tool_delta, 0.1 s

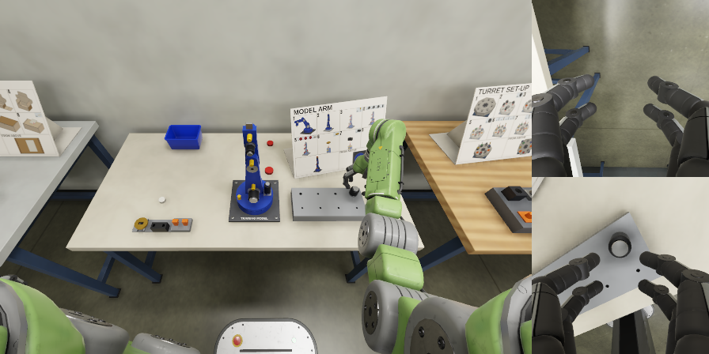R 341 677 483, 0 100 0, 87 0 -50, 43, tips 19 -30 146, 18 29 147, -18 29 147, -18 -29 146. L -603 594 74, 1 100 0, 1 0 -100, 58, tips 18 37 146, 18 -37 147, -18 -37 147, -18 37 147. Base. Head 0 52. Camera 796, 0 79 61, 100 0 0

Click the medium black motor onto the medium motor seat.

R500500506500500500499t500500500i500500500m500500500r500500500 L500500500500500500501t500500500i500500500m500500500r500500500 B500500500
